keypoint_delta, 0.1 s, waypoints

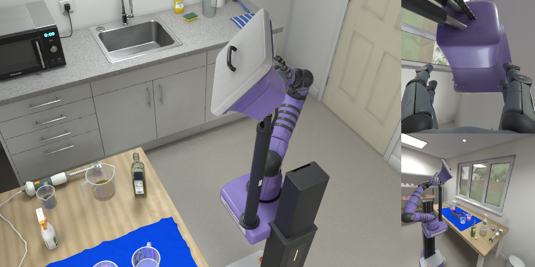R 231 822 1150, -70 -44 -56, 56 -83 -6, 126, tips 18 -74 147, 18 74 147, -18 74 147, -18 -74 147. Camera 2458, 1 69 73, 100 -2 0

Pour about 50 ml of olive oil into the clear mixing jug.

R455562509518596516428560483t500500500i500500500m500500500r500500500
